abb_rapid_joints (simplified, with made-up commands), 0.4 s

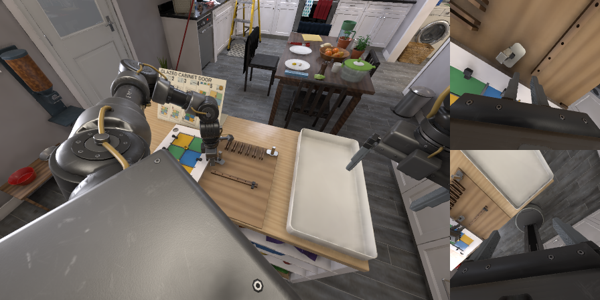R joints 144 -4 -133 106 -31 41 -159, 457 -25 1305, 0 0 -100, 0 -100 0, 110. L joints 72 67 -105 106 -61 -15 -93, 388 463 951, 0 0 -100, -63 -78 0, 24. Torso joints 926. Base. Head 48 50. Camera 102 58 1617, 43 48 -77, 74 -67 0
T_ROB_R: MoveAbsJ [144.1,-4.4,-133.3,105.9,-30.5,40.8,-158.9], v10, fine, tool0;
T_ROB_R: g_MoveTo 110.0;
T_ROB_L: MoveAbsJ [72.0,67.2,-104.7,105.9,-61.3,-14.8,-93.3], v10, fine, tool0;
T_ROB_L: g_MoveTo 23.9;
Set_torso [925.9];
Set_base [0.0,0.0,0.0];
Set_head [48.1,50.0];

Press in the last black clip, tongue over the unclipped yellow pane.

T_ROB_R: MoveAbsJ [144.0,-4.4,-133.3,105.9,-30.5,40.8,-158.9], v10, fine, tool0;
T_ROB_L: MoveAbsJ [71.7,60.3,-102.7,107.4,-64.8,-16.8,-67.7], v150, fine, tool0;
Set_base [0.0,0.1,0.0];
Set_head [48.0,49.9];
